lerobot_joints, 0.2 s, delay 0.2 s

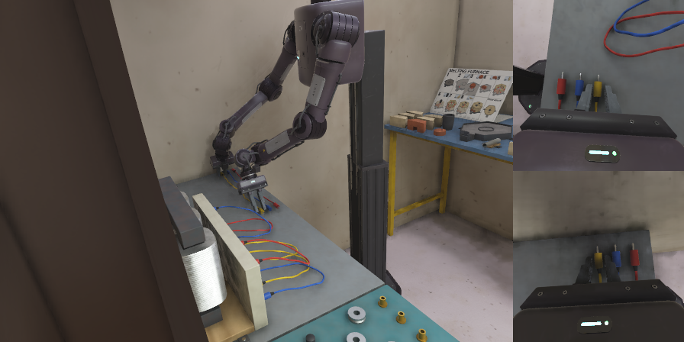R joints 28 28 -53 59 -31 -67 142, 508 -316 835, 15 -47 -87, -95 -31 0, 22. L joints 17 -3 -59 51 64 -95 97, 371 113 835, -15 48 -86, 95 30 0, 22. Torso joints 941. Base. Camera 451 1294 1485, -7 -92 -38, -98 12 -12
{"right_j1.pos": 28.0, "right_j2.pos": 27.8, "right_j3.pos": -52.6, "right_j4.pos": 59.5, "right_j5.pos": -31.2, "right_j6.pos": -67.4, "right_j7.pos": 141.9, "right_grip.pos": 20, "left_j1.pos": 17.4, "left_j2.pos": -3.1, "left_j3.pos": -59.1, "left_j4.pos": 51.1, "left_j5.pos": 64.5, "left_j6.pos": -94.9, "left_j7.pos": 96.9, "left_grip.pos": 20, "t1.pos": 940.6, "forward.pos": 0.0, "left.pos": 0.0, "turn_left.pos": 0.0}

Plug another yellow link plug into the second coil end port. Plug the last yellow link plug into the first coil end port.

{"right_j1.pos": 28.1, "right_j2.pos": 27.8, "right_j3.pos": -52.8, "right_j4.pos": 59.0, "right_j5.pos": -31.0, "right_j6.pos": -67.0, "right_j7.pos": 141.8, "right_grip.pos": 0, "left_j1.pos": 17.3, "left_j2.pos": -3.3, "left_j3.pos": -58.7, "left_j4.pos": 50.8, "left_j5.pos": 64.2, "left_j6.pos": -94.5, "left_j7.pos": 97.0, "left_grip.pos": 0, "t1.pos": 940.0, "forward.pos": 0.0, "left.pos": -0.1, "turn_left.pos": 0.0}
